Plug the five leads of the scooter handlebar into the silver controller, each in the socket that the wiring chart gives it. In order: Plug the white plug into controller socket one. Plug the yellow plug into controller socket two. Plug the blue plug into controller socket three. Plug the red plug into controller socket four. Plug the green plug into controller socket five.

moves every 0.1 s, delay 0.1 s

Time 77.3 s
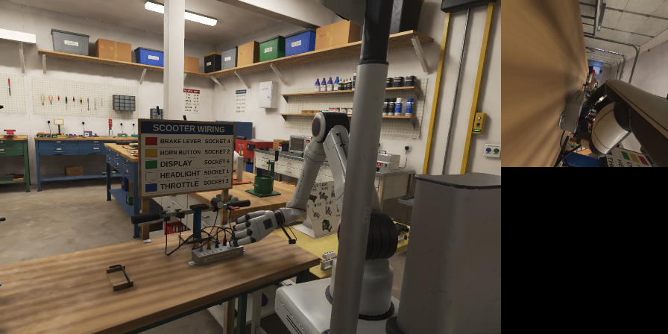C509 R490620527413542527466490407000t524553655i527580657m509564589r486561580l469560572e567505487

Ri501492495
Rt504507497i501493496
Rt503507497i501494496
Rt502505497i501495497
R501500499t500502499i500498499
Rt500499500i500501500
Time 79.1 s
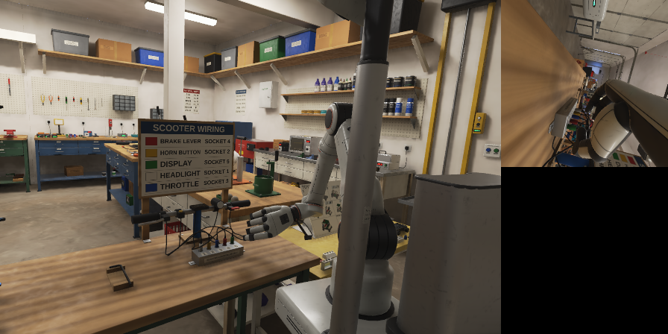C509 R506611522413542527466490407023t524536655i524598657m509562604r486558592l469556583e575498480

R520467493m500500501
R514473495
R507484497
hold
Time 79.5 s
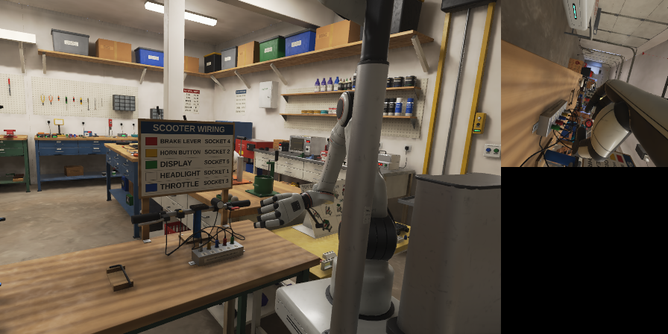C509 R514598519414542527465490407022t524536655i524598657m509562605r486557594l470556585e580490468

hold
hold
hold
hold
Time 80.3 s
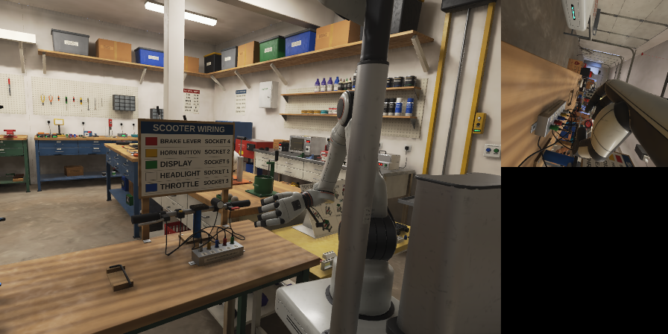C509 R514597519413542527466490407022t524536655i524598657m509562605r486557594l470556585e580490468

hold
hold
hold
hold
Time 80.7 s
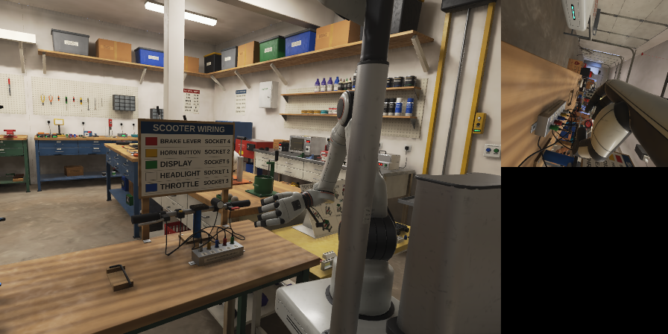C509 R514597519413542527466490407022t524536655i524598657m509562605r486557594l470556585e580490468

done
